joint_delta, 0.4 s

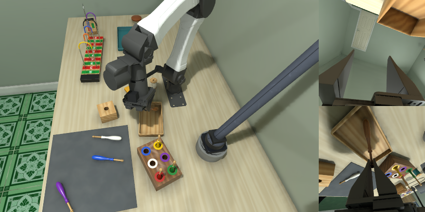R joints 36 -15 127 59 73 -21, 199 -155 79, -5 33 -94, -84 50 22, 8. L joints -9 -48 164 -11 75 5, 352 298 126, 96 -11 -24, 8 99 -14, 75. Camera 270 249 634, -16 -58 -80, -98 19 6

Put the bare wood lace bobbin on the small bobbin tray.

R529553534403511524492
